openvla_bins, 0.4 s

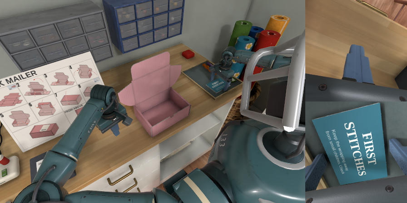R 408 -111 1018, 3 68 73, -52 -62 59, 101. L -147 124 663, 3 69 72, -72 52 -46, 0. Base. Camera 706, -4 -68 -73

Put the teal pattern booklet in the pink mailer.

128 129 128 128 128 128 194 128 128 128 128 128 128 0 128 128 128
